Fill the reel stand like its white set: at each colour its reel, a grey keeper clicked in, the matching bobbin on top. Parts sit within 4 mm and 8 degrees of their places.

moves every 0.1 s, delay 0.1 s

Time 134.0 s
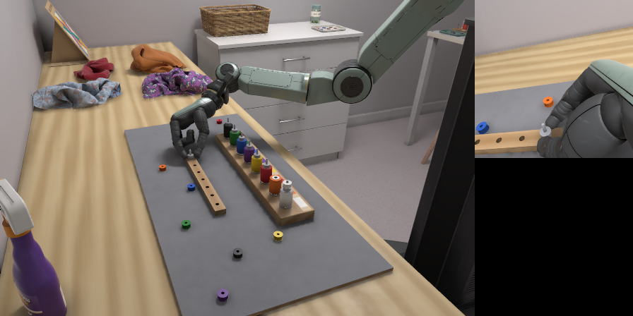C529 R467621473509568427401500488009t521536648i522573651m508553581r487550572e575582500

Rt499496500i499506499m500500503r500499506
Rt499500500i499501500r500499505
Rt499503500m499500503r500500503
R500499500r500500502
R500497499503499500500m500500503
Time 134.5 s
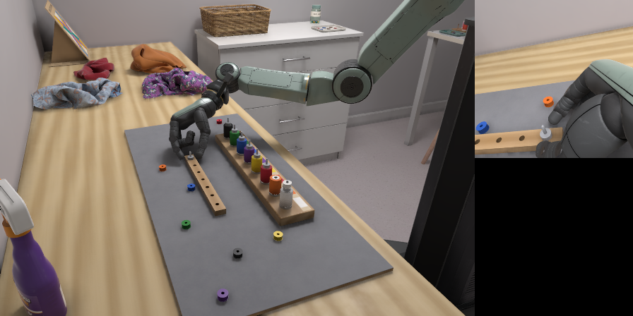C529 R467621473509568427401500488015t520532649i520579650m508553584r487549578e575582500

R500494498510497501500m500500503r500500501
R500491498515495503500
R500488497517495504500m500500502
R500487496518495504500m500500502
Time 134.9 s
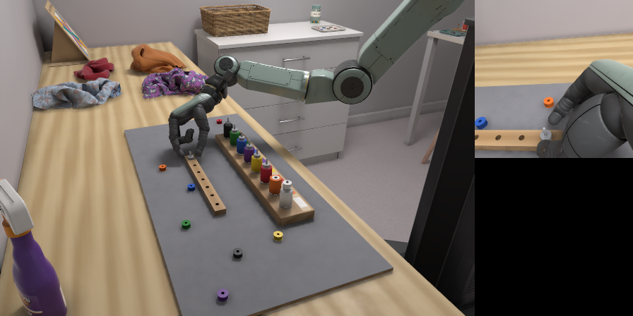C529 R467619473510577437401500484013t519534649i520579650m508553587r487549579e575582499

R500486496518495504500
R501486496518494504500t500502500i500496500
R501487494517494504500t500501500i500497500
R501490493517495505500t501505499i501494498m500500499r500500499
